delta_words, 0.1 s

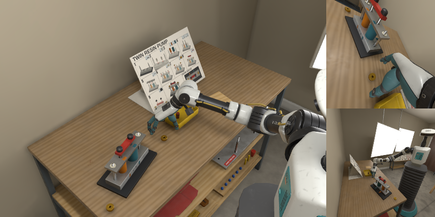R 1 993 980, 0 100 0, -98 0 -19, 96, tips 15 -12 123, 23 103 125, 5 104 126, -10 40 66, -21 39 60. Base. Camera 1061, 0 66 75, 100 0 0

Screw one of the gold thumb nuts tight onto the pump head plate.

R right 0t501500500i500504499m501503500r500500500l501500499 B500500500
